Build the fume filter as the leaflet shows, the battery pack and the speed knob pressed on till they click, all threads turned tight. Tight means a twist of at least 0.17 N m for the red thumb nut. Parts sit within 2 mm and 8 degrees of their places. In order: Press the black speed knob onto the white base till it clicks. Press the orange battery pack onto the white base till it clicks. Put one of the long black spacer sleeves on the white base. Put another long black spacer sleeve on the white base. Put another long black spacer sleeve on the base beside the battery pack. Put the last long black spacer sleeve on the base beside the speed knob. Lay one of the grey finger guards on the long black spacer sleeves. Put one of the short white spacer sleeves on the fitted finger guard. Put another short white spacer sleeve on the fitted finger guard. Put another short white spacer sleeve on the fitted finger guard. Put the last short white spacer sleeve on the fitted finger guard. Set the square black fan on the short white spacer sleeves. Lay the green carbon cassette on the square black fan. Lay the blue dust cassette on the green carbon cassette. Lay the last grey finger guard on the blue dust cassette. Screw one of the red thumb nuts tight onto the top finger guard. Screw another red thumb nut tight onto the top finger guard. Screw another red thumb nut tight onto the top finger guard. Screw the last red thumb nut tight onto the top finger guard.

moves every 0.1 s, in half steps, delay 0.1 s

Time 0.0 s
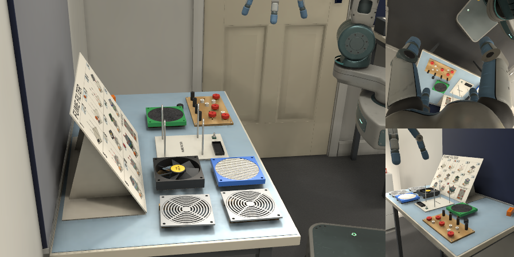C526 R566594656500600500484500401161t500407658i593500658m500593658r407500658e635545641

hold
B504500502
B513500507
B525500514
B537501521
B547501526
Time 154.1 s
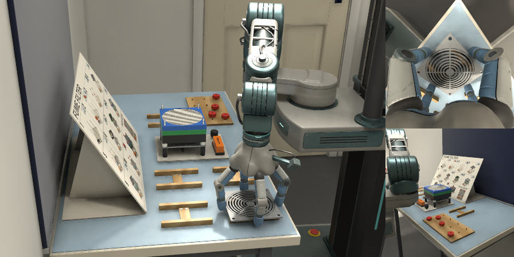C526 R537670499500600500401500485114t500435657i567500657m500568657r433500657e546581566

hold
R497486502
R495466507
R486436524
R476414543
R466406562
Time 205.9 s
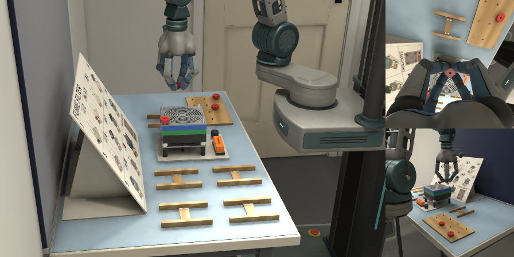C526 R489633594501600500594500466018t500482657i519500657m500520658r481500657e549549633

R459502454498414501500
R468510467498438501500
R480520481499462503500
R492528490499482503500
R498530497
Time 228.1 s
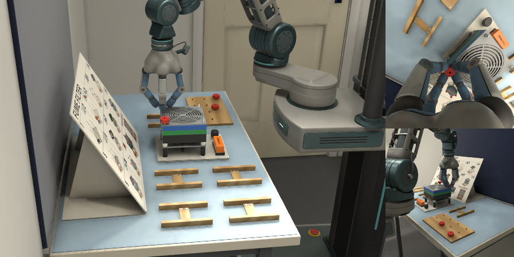C526 R480644585499600500495500400018t500482658i519500657m500519658r482500657e537554623

R500500500500622500500
R500498500500622500500
R500498500500622500500
R499500498500622500500
R500498500498622501500
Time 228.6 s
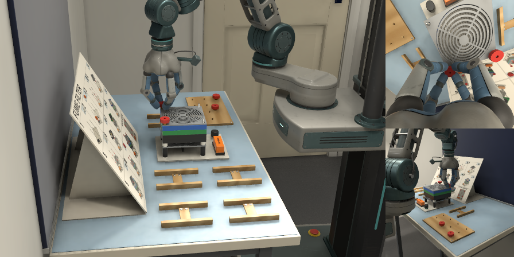C526 R480644585500600501408500461018t500482658i519500657m500519658r482500657e536554623

R500498500498622501500e499504503
R498498501500622500500
R498498501500622500500
R498500501500622500500
R500498500498622501500
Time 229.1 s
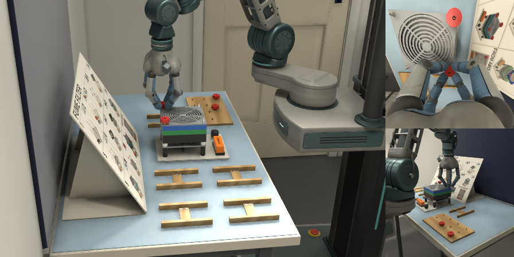C526 R480644585500600501425500566018t500482658i519500657m500519658r481500657e536553622

R500498500498622501500
R498498501500622500500
R498498501500622500500
R500498500500622500500e501502502
R500498500500616500500t500507497i491500496m500489495r510500495
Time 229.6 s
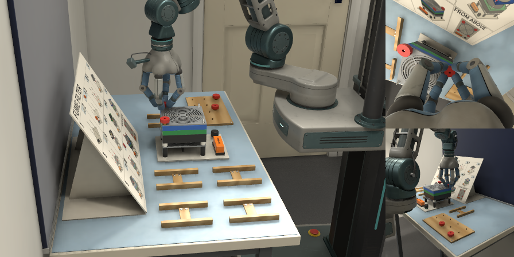C526 R480644585500600500527500596018t500482658i519500657m500519658r481500657e536552622

R500498500500582500500t500502499i497500499m500496499r503500499
R500498500500544500500t500499500i501500500m500501500r499500500
Rt500497500i503500500m500503500r497500500
R500500500500492500500t500495500i505500500m500505500r495500500
R500500500500446500500t500493500i506500500m500506499r494500500
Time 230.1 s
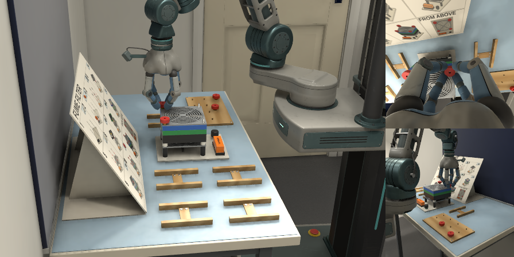C526 R480643585500600500570500571023t500479658i521500657m500521658r479500658e536552622

R500500500500402500500t500495500i503500500m500504499r496500500
R500500500500382500500t500498499
R500500500500378500500
R500500500500378500500t500501500
R500500500500378500500
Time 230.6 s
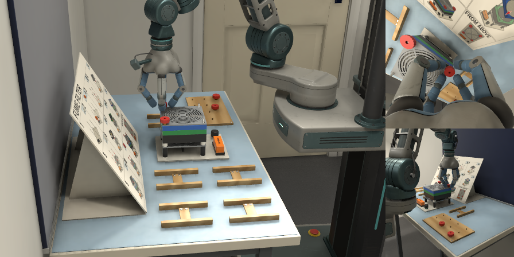C526 R480644585500600500486500599032t500474657i525500657m500526657r475500658e536552622

R500500500500378500500
R500500500500378500500e501508506
R501500502500378500500
R501500502500378500500
R500500500500378500500
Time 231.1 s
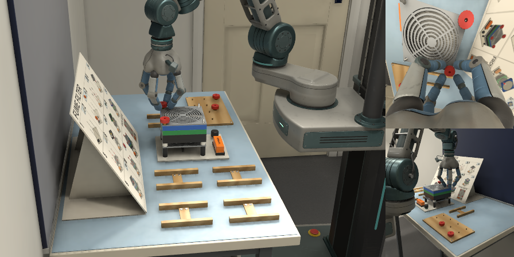C526 R480644585500600500405500530032t500475658i525500657m500526657r475500658e536554623

R500500500500380500500
R501500502500380500500
R500500500500378500500
R499500498500378500500
R500500500500378500500
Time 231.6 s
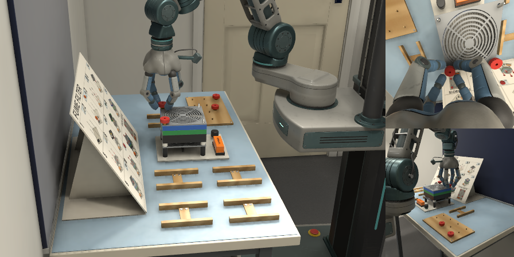C526 R480644585500600500432500427032t500475658i525500657m500526657r475500658e536554623

R500500500500378500500e499510503
R500500500501378502500
R500500500501378502500
R500498500500378500500
R500500500500378500500
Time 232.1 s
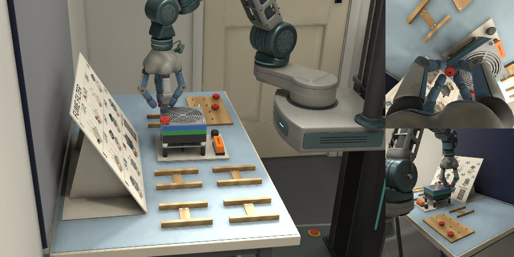C526 R480644585500600500536500407032t500475658i525500657m500526657r475500658e537555623

R500500500500380500500
R500500500501380502500
R500500500501378502500
R500500500500378500500
R500500500500386500500t500506500i495500500m500496500r505500500
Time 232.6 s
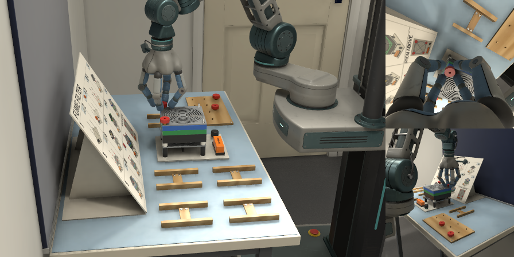C526 R480644585500600500600500492032t500475658i525500657m500526657r475500658e537555623

R500500500500422500500e502506503
R500498500500460500500t500506500m500496500r505500500
R500498500500486500500t500506500i495500500m500496500r505500500
Rt500501499i495500500m500496500r501500500
Rt500502499i499500500m500499500r502500499
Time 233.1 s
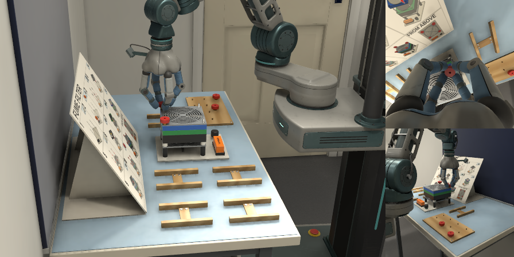C526 R480643585500600500591500541022t500481659i520500658m500522657r479500658e537555623

Rt500505497i495500497m500495497r507500497
R500502500500508500500t500509496i491500494m500491495r512500494
R500500500500550500500i490500495r511500495
R501500502500594500500
R501500502500618500500m500491496
R502498499500622500500t500508496i489500495m500490495r512500494
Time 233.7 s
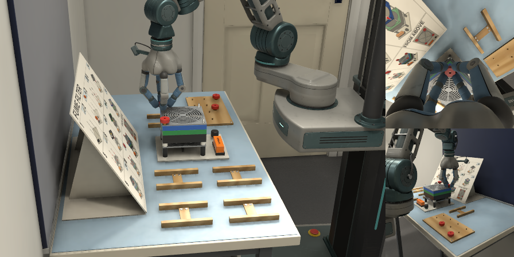C526 R480644585500600500600500507020t500482657i519500657m500520657r480500657e536555623

R502498499500622500500t500509496i488500494m500488495r513500494
R502498499500622500500t500510496i487500494e501506502
R502498499500622500500r513500494
R500498500500622500500
R499500498500622500500m500488494
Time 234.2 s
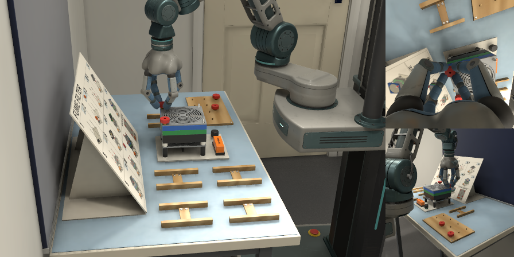C526 R480644585500600500549500413019t500482658i519500657m500520657r481500657e537555624

R499498498500622500500
R499498498498622501500
R499500498498622501500
R499498498500622500500
R497498499500622500500
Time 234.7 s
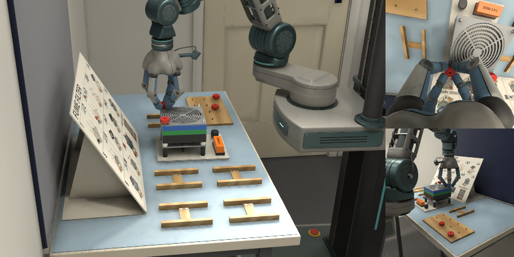C526 R480644585500600500452500412019t500482658i519500657m500520657r481500657e537554623

R497498499498622501500
R497498499498622501500e502500503
R497498499500622500500
R498498501500622500500
R498498501498622501500
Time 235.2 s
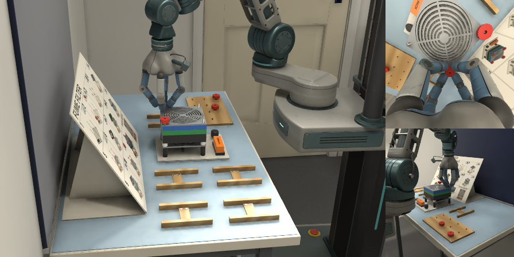C526 R480644585500600501401500516019t500482658i519500657m500520657r481500657e536553622

R498498501498622501500
R498498501500624500500e501500502
R498498501500624500500
R499498503500624500500
R499500503500624500500
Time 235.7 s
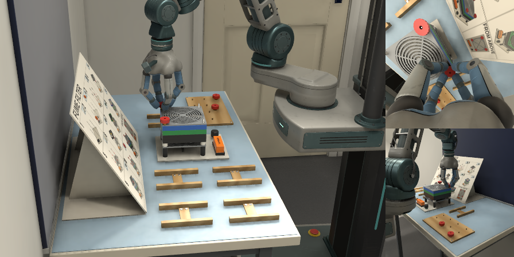C526 R480644585500600500471500596020t500482658i519500657m500521657r480500657e536553622

R500500504500622500500
R499498503500614500500
R499500503502574499500
hold
R501498502500506500500
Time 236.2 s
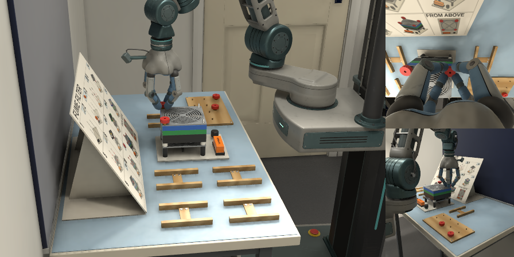C526 R480644585500600500563500578018t500483658i518500657m500520656r481500657e536552621

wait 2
Rt500507497i490500495m500491496r510500495
R501498502500500500500t500502499i497500499m500497499r503500499
Rt500499500i501500500m500501500r499500500
Rt500497500i503500500m500503500r497500500
Rt500495500i505500500m500505500r495500500
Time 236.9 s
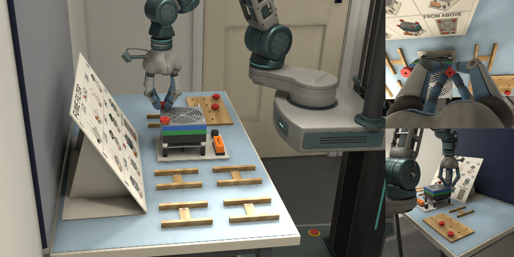C526 R480643585500600500564500577020t500481658i519500657m500521657r480500658e536552622

Rt500491499i508500499m500509500r492500499
Ri506500500m500505501r494500500
Rt500496499m500502500r497500500
R500492500m500499500e501506506
R500476500t500501500m500499500
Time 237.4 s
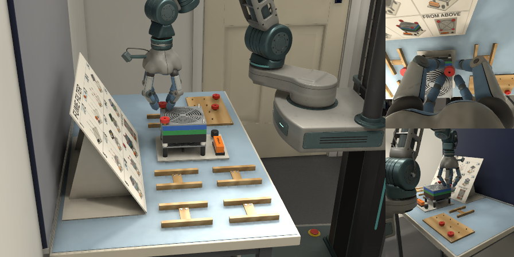C526 R480643585500600500565500576037t500472657i527500657m500528657r473500657e536552622

R505462504500492500500
R512454514500478500500
R523460533500456500500
R540478556500428500500
R551494570500406500500
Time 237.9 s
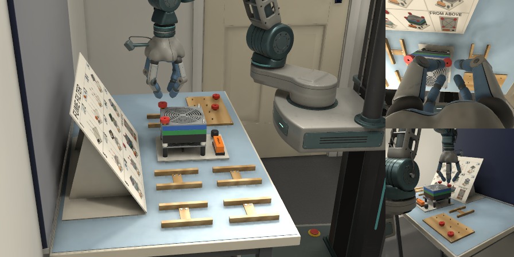C526 R483634588500600500551500586035t500473657i527500657m500527657r473500657e541550626

R557498578502394499500
R560500583502388499500
R562500582500388500500
R561504581500388500500
R559516582502388499500
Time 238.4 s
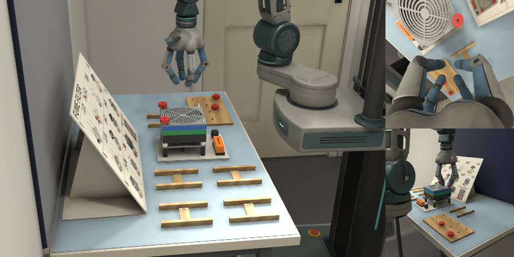C526 R498634609499600500459500591035t500473657i527500657m500527657r473500657e559546641

R558538580502388499500
R558566580502392499500
R556586576502396499500
R551596572502402499500
R546588562502416499500
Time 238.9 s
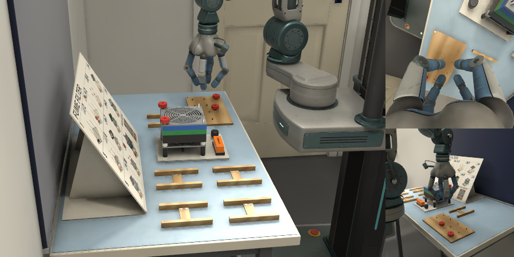C526 R513647630499600500401499514035t500473657i527500657m500527657r473500657e573545650

R534564545502438499500
R519538526500462500500e497508506
R508516510500484500500
hold
hold
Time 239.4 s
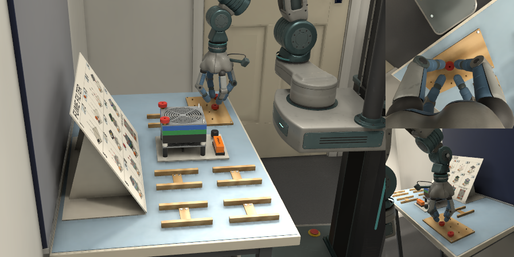C526 R521662641500600500406500466035t500473657i527500657m500527657r473500657e572547651

hold
R498508501
R498518501
R497528499
R500530500
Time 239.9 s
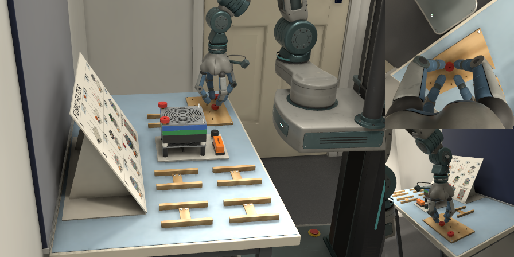C526 R521664641500600500406500466035t500473657i527500657m500527657r473500657e570547651

R500524500e485510497
R500516500
hold
R500500500500498500500
R500500500
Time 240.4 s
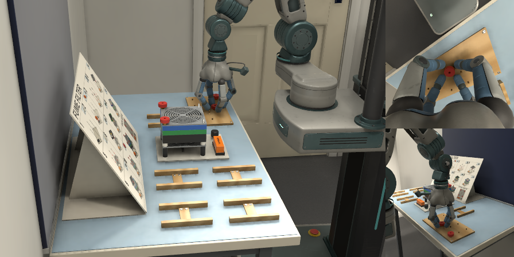C526 R521669641500600500406500466035t500473657i527500657m500527657r473500657e566549650

Rt500504500i496500500m500496500r505500500
hold
Rt500504500i496500500m500496500r505500500
Rt500504500i496500500m500496500r505500500
Rt500504500i496500500m500496500r505500500
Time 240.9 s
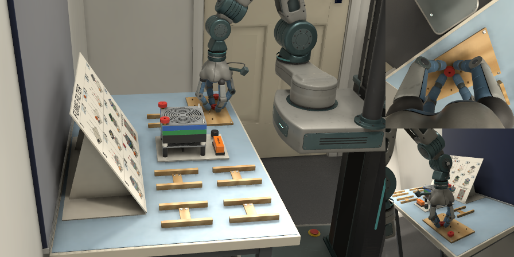C526 R521669641500600500406500465028t500477657i524500657m500523657r477500657e566549650

Rt500504500i496500500m500496500r505500500
Rt500504500i496500500m500496500r505500500
Rt500501500i499500500m500499500r501500500
Rt500504498i494500497m500494497r507500496
Rt500507496i488500494m500488494r512500493
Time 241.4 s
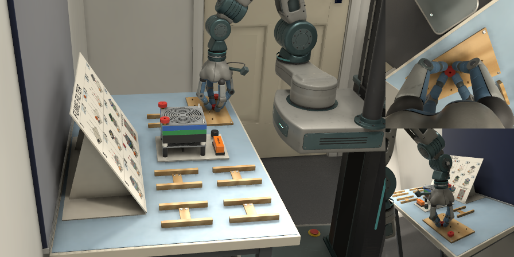C526 R521669641500600500406500465021t500480658i521500658m500520658r481500658e566549650

Rt500510495i485500492m500485492r516500491
hold
Rt500508496r514500493
hold
hold
R499484498500498500500
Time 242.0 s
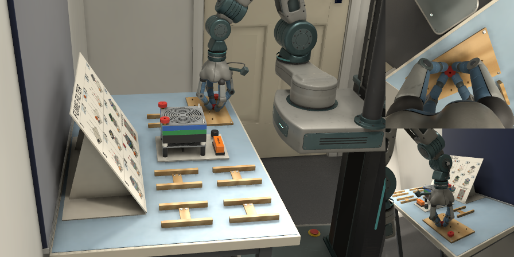C526 R521669641500600500406500465018t500482657i519500657m500519657r482500657e566549650

R498466492500490500500
R497438474500470500500
R494414456500446500500
R491400439500424500500
R489402426502408499500
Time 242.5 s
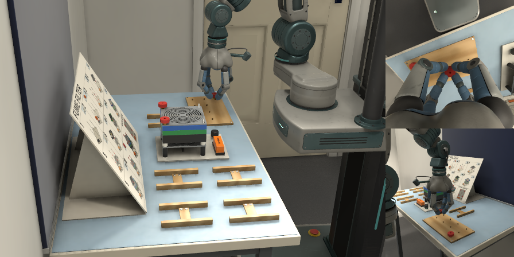C526 R520657635500600500416500446018t500482657i519500657m500519657r482500657e574546651

R488416417502398499500
R487436415501394497500
R487464415499392498500
R486488414500392500500
R488498413500394500500
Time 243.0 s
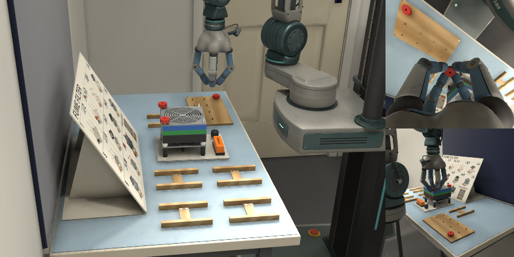C526 R517637612500600500502500400018t500482657i519500657m500519657r482500657e574546650

R488500413500394500500
R487500415500394500500
R488500417500394500500
R487500415500394500500
R487500415500394500500
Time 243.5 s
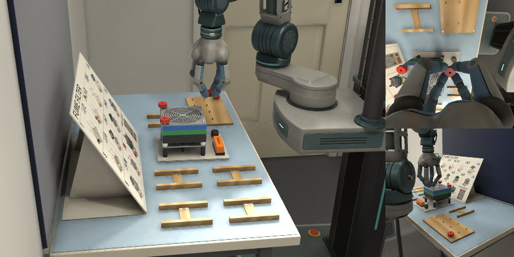C526 R513637589500600501584500446018t500482657i519500657m500519657r482500657e561546639

R487500415500394500500
R488500417497396499500
R489500422497402499500
R491500430498410501500
R492500449498434501500
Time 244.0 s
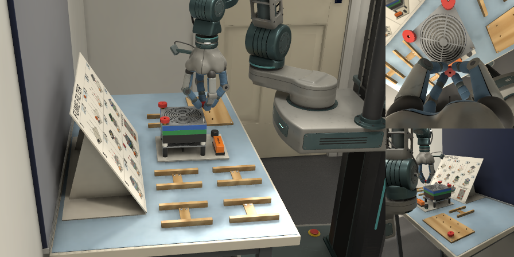C526 R510637568501600500593499537018t500482657i519500657m500519657r482500657e551548624

R494502469500460500500
R498508488500482500500
R500516496
R500512500498500501500
hold
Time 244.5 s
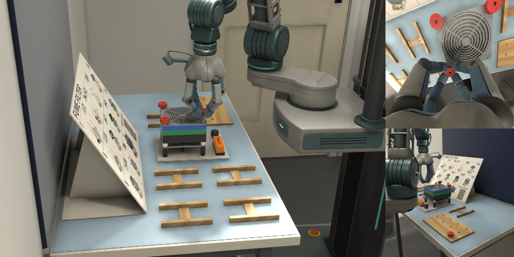C526 R509639561500600501580499560018t500482657i519500657m500519657r482500657e547549617

hold
hold
R501502502500498500500
R501504502501494502500
R502508499501490502500
R501510497500488500500
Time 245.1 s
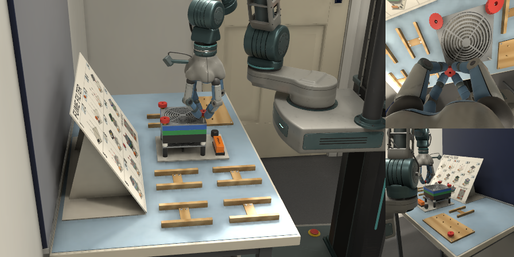C526 R509640562500600500579500562018t500482657i519500657m500519657r482500657e547549618

R500512500500488500500
R498510501500492500500
R500506500500496500500
R500502500
hold
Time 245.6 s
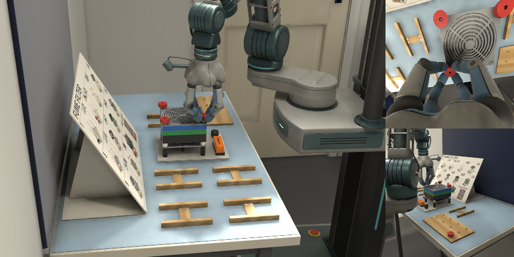C526 R509642562500600500573500568018t500482657i519500657m500519657r482500657e547550617

hold
R500502500
R500504500500508500500
R500506500500548500500
R500504500500594500500
R498502501500618500500
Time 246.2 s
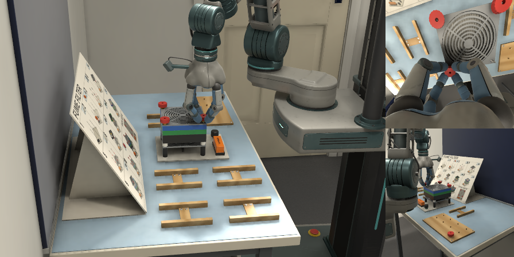C526 R509643562500600500582500557018t500482657i519500657m500519657r482500657e547550616

R498502501498622501500
R498500501498622501500
R499500503500622500500
R499502503500622500500
R499502503500622500500
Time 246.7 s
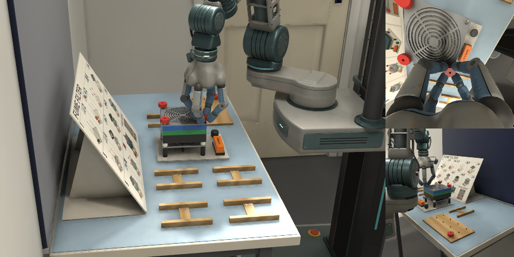C526 R509643562499600500588501452018t500482657i519500657m500519657r482500657e547549616

R499502503499622498500
R501502502499622498500
R501502502500622500500e501504502
R501502502500622500500
R501502502500622500500
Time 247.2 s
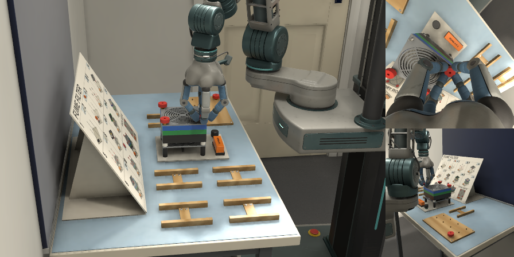C526 R509643562499600500495500400018t500482657i519500657m500519657r482500657e547549617

R501502502499622498500
R501502502499622498500
R501502502500622500500
R503502501500622500500
R502502499500622500500
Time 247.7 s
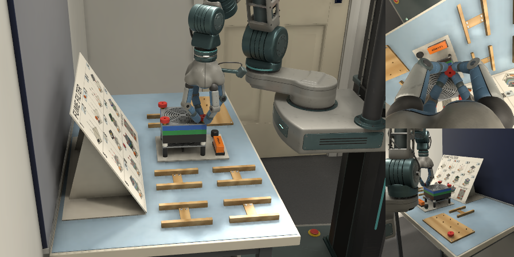C526 R509643562499600500408500461018t500482656i519500657m500519657r482500657e547549616

R502502499500622500500
R502502499500622500500e499504503
R500502500500622500500
R500502500498622501500
R500502500498622501500
